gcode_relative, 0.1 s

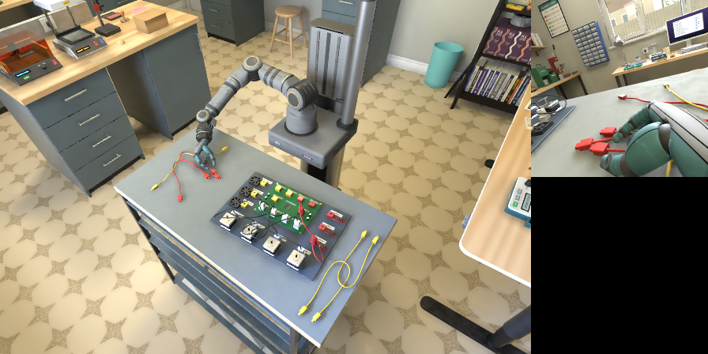R 479 -147 877, 17 87 -46, 98 -19 0, 11, tips 12 23 105, 13 56 105, 5 37 62. Base. Camera 1014 614 1758, -51 -45 -73, -62 78 -5

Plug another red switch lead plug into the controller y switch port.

G91 G1 X0.2 Y0.8 Z-1.8 A0.0 B0.0 C0.0 S10.8
